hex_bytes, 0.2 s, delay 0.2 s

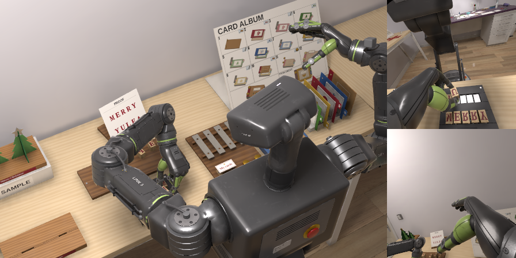R 308 1102 1285, -91 39 -9, -26 -40 88, 96, tips 15 -12 123, 21 106 124, 4 106 125, -13 107 122, -28 104 102. L -58 1500 1095, -28 91 -31, -73 1 68, 11, tips 15 -29 124, 15 -64 125, 7 -45 63, -10 -42 57, -22 -42 51. Base. Camera 2373, 1 75 67, 100 -2 0

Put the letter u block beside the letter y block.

8008008008008008000008008008008008008008008008008008008008008008007D07FA85B7A97FA8C1FFF800800800800800800800800800800800800800800800800800800
